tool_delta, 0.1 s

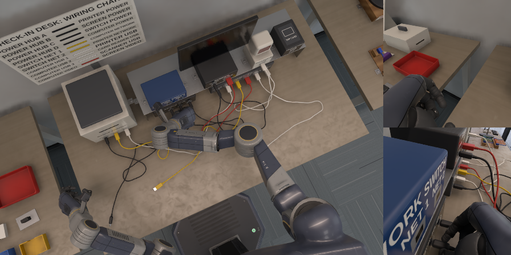R -36 1204 309, -17 88 44, 93 0 36, 2, tips 11 36 124, 16 60 126, 7 45 63, -10 43 55, -22 42 50. L -407 1122 -13, 10 88 46, 98 0 -22, 13, tips 17 -27 107, 17 -67 108, 6 -43 74, -10 -41 66, -21 -39 60. Base. Camera 1996, 0 98 19, 100 0 0

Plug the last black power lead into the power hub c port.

R499500500500500500502t499499500i500502500m500500500r500500499l500500500 L500500500500500500500t500500501i500500500m500500500r500500500l500500499
